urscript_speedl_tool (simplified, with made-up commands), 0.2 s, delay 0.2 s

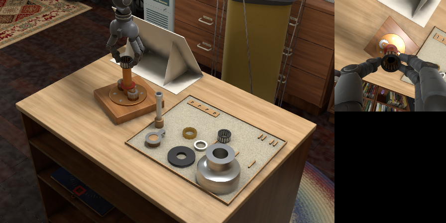R -160 960 1539, -1 100 1, 95 1 -32, 39, tips 0 -31 176, 15 31 178, -15 30 178. Base. Camera 1175, 0 62 78, 100 0 0

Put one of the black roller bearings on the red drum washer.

speedl(in_tool([0.000, 0.001, 0.027, 0.00, 0.00, 0.00]), a=5)
rq_move(214)
set_thumb([0.000, 0.000, 0.000])
set_index([0.000, 0.000, 0.000])
set_middle([0.000, 0.000, 0.000])
set_base([0.000, 0.000, 0.00])
